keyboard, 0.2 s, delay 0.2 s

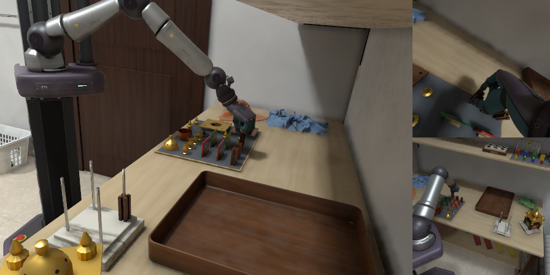R 169 381 1031, 6 98 16, 94 0 -33, 5, tips 15 33 124, 16 62 125, 7 44 65, -10 41 58, -21 40 53. Camera 472, 3 37 93, 100 -8 0

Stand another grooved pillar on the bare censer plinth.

> x5 middle 0 1 -1 ring -1 1 -1 little 0 1 -1
